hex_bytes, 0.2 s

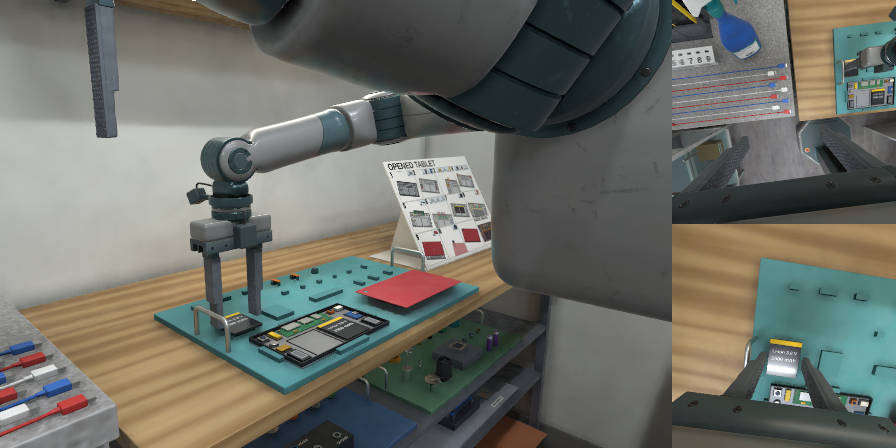R -167 305 741, 1 100 0, 68 -1 73, 64. L -270 -4 411, 0 100 0, 66 0 75, 128. Base. Camera 345, 0 20 98, 100 0 0

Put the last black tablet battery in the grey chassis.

8018078288008008007F2800800800800800800000800800800
